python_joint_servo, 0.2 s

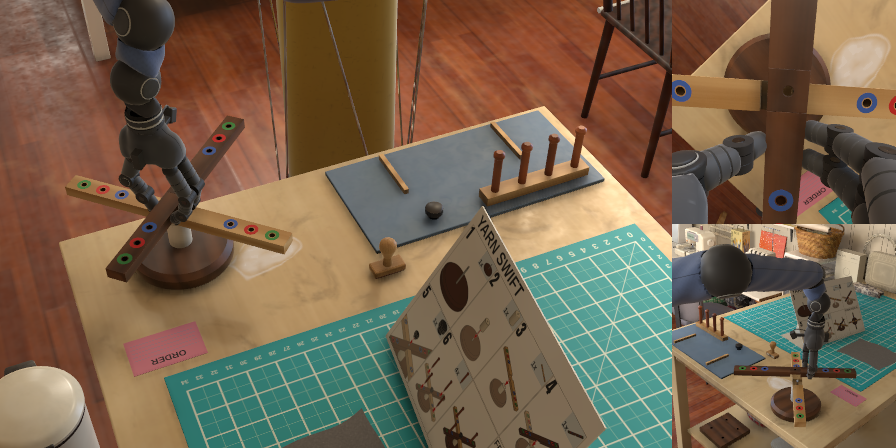R joints 118 44 -130 86 -71 23 68, 849 -445 1060, -1 3 -100, 50 87 2, 30, tips 0 -27 175, 15 26 178, -15 26 177. Torso joints 742. Base. Camera 2104 -316 2163, -72 9 -69, 15 99 -2
arm.servo_j([2.067, 0.766, -2.276, 1.493, -1.241, 0.403, 1.190])
arm.gripper.move(0.030)
arm.move_thumb(0.000, -0.027, 0.175)
arm.move_index(0.015, 0.026, 0.178)
arm.move_middle(-0.015, 0.026, 0.177)
torso.move(0.742)
base.move(0.000, 0.000, 0.000)

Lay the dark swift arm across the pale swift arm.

arm.servo_j([2.052, 0.773, -2.282, 1.473, -1.234, 0.394, 1.169])
arm.gripper.move(0.016)
arm.move_thumb(0.000, -0.009, 0.169)
arm.move_index(0.015, 0.013, 0.173)
arm.move_middle(-0.015, 0.011, 0.173)
